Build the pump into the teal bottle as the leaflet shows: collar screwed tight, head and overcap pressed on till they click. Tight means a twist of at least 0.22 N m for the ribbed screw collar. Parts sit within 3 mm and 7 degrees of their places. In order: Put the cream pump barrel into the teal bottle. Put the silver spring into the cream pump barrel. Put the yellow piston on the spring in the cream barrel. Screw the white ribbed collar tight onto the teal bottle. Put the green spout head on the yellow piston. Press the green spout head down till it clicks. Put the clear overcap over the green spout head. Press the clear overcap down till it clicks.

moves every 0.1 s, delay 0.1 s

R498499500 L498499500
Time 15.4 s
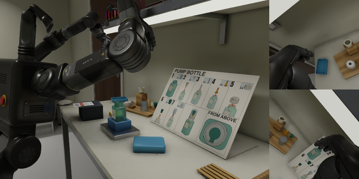C511 R501499471500600500565500576096t515488623i521606624m504606625r487607622l472604602e491501394 L458508544500600500435500424096t515512623i521394624m504394625r487393622l472396602e373484558

B499499496
B496496484
B493493468
B489489453
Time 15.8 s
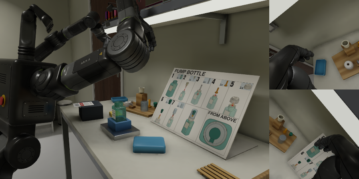C511 R501499467500600499568501574096t515488623i521606624m504606625r487607622l472604602e490501391 L461508541500600499433499426096t515512623i521394624m504394625r487393622l472396602e375484557

B486486441
B483485434
B482484429
B482484429
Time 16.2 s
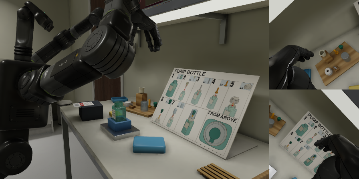C511 R502499433500600500580500561096t515488623i521606624m504606625r487607622l472604602e478502364 L475508513499600500421500439096t515512623i521394624m504394625r487393622l472396602e392484547

R498498502 B484485432
B486487440
B488489451
B491491464
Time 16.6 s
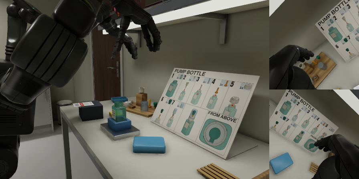C511 R495499400500600500590500544096t515488623i521606624m504606625r487607622l472604602e459501335 L484508483500600500410500456096t515512623i521394624m504394625r487393622l472396602e410484531

B495495479
hold
hold
hold
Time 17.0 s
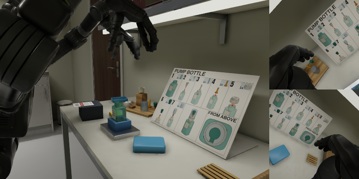C511 R492499390500600500592500539096t515488623i521606624m504606625r487607622l472604602e450501326 L486508474500600500408500460096t515512623i521394624m504394625r487393622l472396602e416484524

hold
hold
L498498498
hold
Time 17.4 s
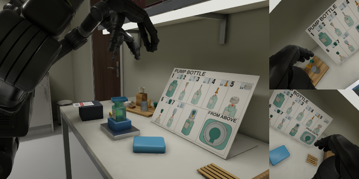C511 R493499391500600500592500539096t515488623i521606624m504606625r487607622l472604602e450501326 L486508475500600500408500460096t515512623i521394624m504394625r487393622l472396602e416484524

hold
hold
hold
hold
Lr500501500
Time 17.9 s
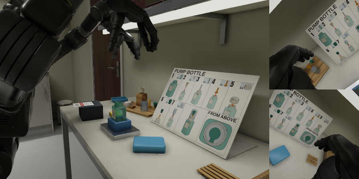C511 R493499391500600500592500539096t515488623i521606624m504606625r487607622l472604602e450501326 L486508475500600500408500460096t515512623i521394624m504394625r487393622l472396602e416484524

Li501500500m501500500r500518501l500505503
Li502500500r501548490l503533506
Li502500500m502500500r502562461l507560489
Lr502542450l507556459
Lr501515460l502527455
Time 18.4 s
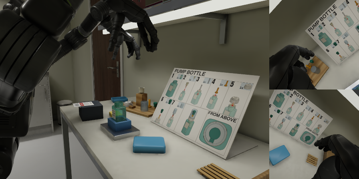C511 R493499391500600500592500539096t515488623i521606624m504606625r487607622l472604602e450501326 L486508475500600500408500460096t515512623i523395624m505394625r488445608l476433607e416484524

Lr501502482l501504474
Lr500500494
L499500502t500498501i500505501m500502500r500500497l501500496
L500507511t500493501i500511501m500508500r500500498
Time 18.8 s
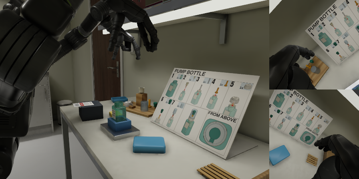C511 R493499391500600500592500539096t515488623i521606624m504606625r487607622l472604602e450501326 L486508475500600500408500460096t515512623i523394624m506394625r490460568l479461564e416484524

L502516522t500489501i501514501m500512500
L505525535t500488501i501512500m500512500l500500499
L506531544t500488500i500511500m500512500
L507535547t500488500i500511500m500512500
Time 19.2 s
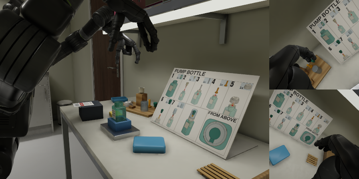C511 R493499391500600500592500539096t515488623i521606624m504606625r487607622l472604602e450501326 L488516485500600500408500460075t515499625i524411626m506407625r490460566l479461560e414491535

L507535547t500488500i500510500m500512500e488522529
L508534548t500490500i500505500m500505500
L509531549t500497500i500503500m500505500
L511530550500501500500t500497500i500501500
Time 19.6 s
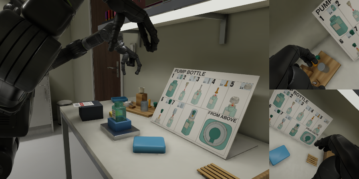C511 R493499391500600500592500539096t515488623i521606624m504606625r487607622l472604602e450502326 L491529503500600500408500460051t515487625i524422626m506419625r490460566l479461560e410499544

L513527551t500495499i500504499m500504499l500500499
L515524553t499500500i500500499m500501500
L516521553500500499500t499500500i500499500e494516510
L518519553t500501500e498514506
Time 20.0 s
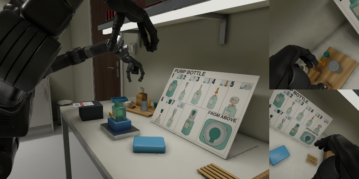C511 R493499391500600500592500539096t515488623i521606624m504606625r487607622l472604602e450502326 L497541524499600500408499461044t515483624i524425625m506423625r490460566l478461559e406509552

L518516551e500513503
L516513545
L512509535
L506504519
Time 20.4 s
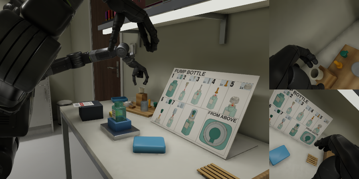C511 R493499391500600500592500539096t515488623i521606624m504606625r487607622l472604602e450502326 L505549545499600499408499461046t515484624i524423625m506422625r490460566l478461559e406514553

L501500506
hold
hold
L499499500
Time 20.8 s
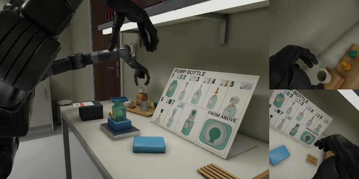C511 R492499391500600500592500539096t515488623i521606624m504606625r487607622l472604602e450502326 L507550550500600500408500461046t515484624i524423625m506422625r490460566l478461559e407515553

hold
hold
L498498500
hold
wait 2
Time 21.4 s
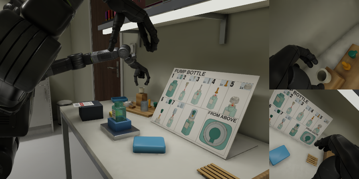C511 R493499391500600500592500539096t515488623i521606624m504606625r487607622l472604602e450502326 L507550550500600500408500461046t515484624i524423625m506422625r490460566l478461559e407515553

L498508500
L498516499
L498519499
L499514500t500497500i500503500m500503500
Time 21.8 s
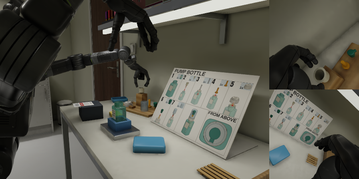C511 R493499391500600500592500539096t515488623i521606624m504606625r487607622l472604602e450502326 L507553550500600500408500461046t515484624i524423625m506422625r490460566l478461559e407517554

L499509501t500495500i500505500m500505500
L498504501i500505500m500505500
L498502500t500496500i500505500m500505500
Lt500496500i500505500m500505500
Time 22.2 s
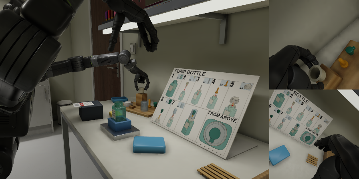C511 R493499391500600500592500539096t515488623i521606624m504606625r487607622l472604602e450502326 L507558550500600500408500461038t515480624i524427625m506427625r490460566l478461559e406519555

Li500505500m500505500
Lt500496500i500505500m500505500
Lt500496500i500505500m500505500
L499496500t500501500i499500500m500505500
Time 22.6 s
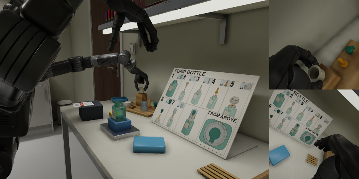C511 R493499391500600500592500539096t515488623i521606624m504606625r487607622l472604602e450502326 L507558550500600500408500461028t515476624i524433625m506433625r490460566l478461559e406520555

L499484500t500497499i499502499m500502499
L498470500t501492498i499504499m500502498r500499498l501499498e501485496
L498459500t501489498i500505499m500503498r500500497e501480494
L498457499t500493499i500503499m500503499r500500497l501499497e503480492
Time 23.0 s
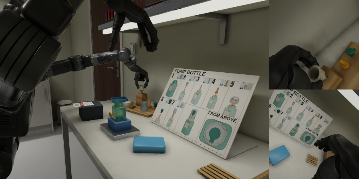C511 R493499391500600500592500539096t515488623i521606624m504606625r487607622l472604602e450502326 L507553550500600500408500461026t515475624i523434625m506434625r490460565l479461559e407517554

L496467494500501500500t500493499i500504499r500500497
L492480486501502500500m500504499r500500497l500500498
L485493472501503500500r500500497l500500498
L479499458500504499500i499505499r500500497l500500498
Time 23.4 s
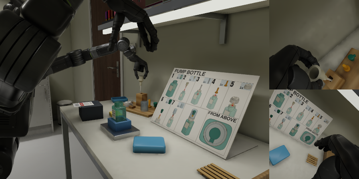C511 R493499391500600500592500539096t515488623i521606624m504606625r487607622l472604602e450502326 L505539547500600500407500463025t515474624i524434625m506434625r490460562l479460556e407510552

L474502447500506499500t501492498r500499497l500499498
L474501444500507500500t501490498i499505499m500505498l500499498e493495503
L475499441500508500500r500499498l500499498e499492498
L475496440499508500500r500499498l500499498e503491495
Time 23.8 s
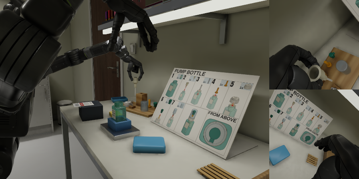C511 R492499391500600500592500539096t515488623i521606624m504606625r487607622l472604602e450502326 L496540526501600501405502470025t515474624i524434625m506435625r490459558l478459553e403509554

L477492441499509500500e507490492
L479487441500509500500i499506498r500499499e512487486
L483480442500509499500e515485482
L486475443500509499500e517481477
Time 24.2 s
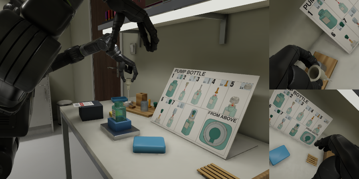C511 R493499391500600500592500539096t515488623i521606624m504606625r487607622l472604602e450502326 L486536498502600501401502484024t515474624i524435625m506435625r490458556l478458551e407503549

L489473443499509500500e518479473
L491474444499508500500
L489483442500507500500
L488494443500506499500
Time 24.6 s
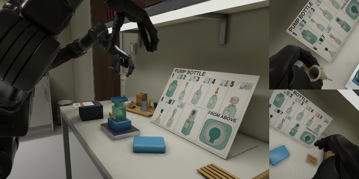C511 R493499391500600500592500539096t515488623i521606624m504606625r487607622l472604602e450501326 L482526477503600501400503495024t515474624i524435625m506435625r490458556l478458551e413496540

L488503452500505499500
L490506466499503500500
L493504483499502500500e504496490
Le500497497
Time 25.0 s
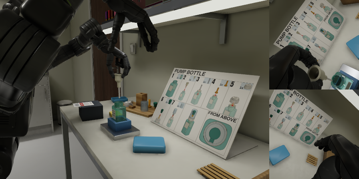C511 R493499391500600500592500539096t515488623i521606624m504606625r487607622l472604602e450501326 L478527455503600500400503502024t515474624i524435625m506435625r490458556l478458551e420492528

L498499501
hold
L499501500
L500511501
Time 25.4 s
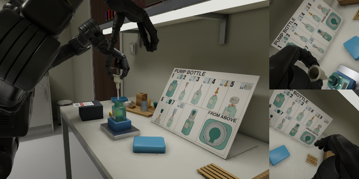C511 R493499391500600500592500539096t515488623i521606624m504606625r487607622l472604602e450501326 L477527455504600500400504502024t515474624i524435625m506435625r490458556l478458551e420492528

L501523502499500501500
L501532503
L500534502
L499531501
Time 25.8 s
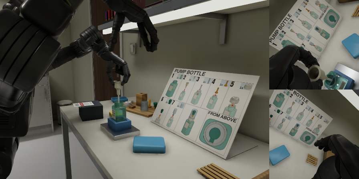C511 R493499391500600500592500539096t515488623i521606624m504606625r487607622l472604602e450501326 L478536455503600499400503502024t515474624i524435625m506435625r490458556l478458551e421497530

L499524500499500500500
L499518501e502507501
L498513501
L499510501
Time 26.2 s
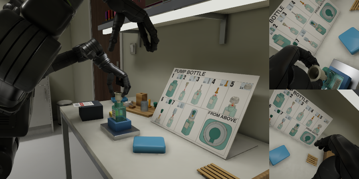C511 R493499391500600500592500539096t515488623i521606624m504606625r487607622l472604602e450501326 L478547455502600498400502502024t515474624i524435625m506435625r490458556l478458551e423502531

L499509500t501492498i500504499m500503499
L498507500t500497500i500501500m500501500
L498504501t500501500i500499500m500499500
L499501501t500501500m500499500
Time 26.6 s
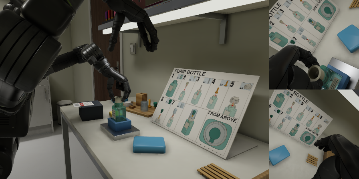C511 R493499391500600500592500539096t515488623i521606624m504606625r487607622l472604602e450502326 L478551455502600498400502502025t515474624i524434625m506434625r490458556l478458551e423504531

L499501501t500502500i500498500m500498500
Lt500502500i500497500m500497500
Lt500505500i500494500m500492500r500501501l500501501
Lt500509500i500491500m500486500r500503503
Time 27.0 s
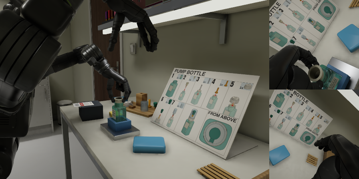C511 R493499391500600500592500539096t515488623i521606624m504606625r487607622l472604602e450502326 L478552455502600499400503502031t515477624i524431625m506432625r490458556l478458551e424504532

Lt500507500i500492500m500486500r500501506l501502505
Lm500495500r500501505l501501503
Lt500501500m500501500r500501504l501502503
Lr500500502l500501504
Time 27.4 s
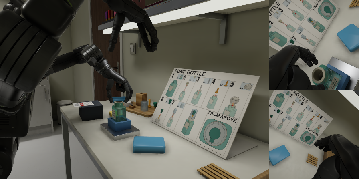C511 R493499391500600500592500539096t515488623i521606624m504606625r487607622l472604602e450502326 L478552455502600499400502502049t515485624i524422625m506419625r490460561l479460555e424504532

L499497501t500495500i500503500r500499504l500500504
L499490504t500490500i500508500m500506500
L500482511t500488500i500512500m500511500
L503479526t500490500i500511500m500511500
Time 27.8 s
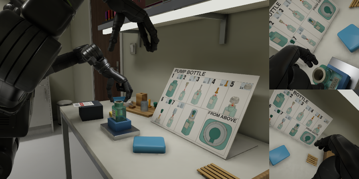C511 R493499391500600500592500539096t515488623i521606624m504606625r487607622l472604602e450502326 L478551456502600499400502502041t515480624i524426625m506423625r491460566l479461559e423504532

L505482541t500497500i500505500m500509500
L507492554501499501500t500497500i500503500m500504500e476505531
L508503558t500499500i499501500m500499500e475510531
L508511559t501494498i499504499m500501499r500500498l500500499e475516530
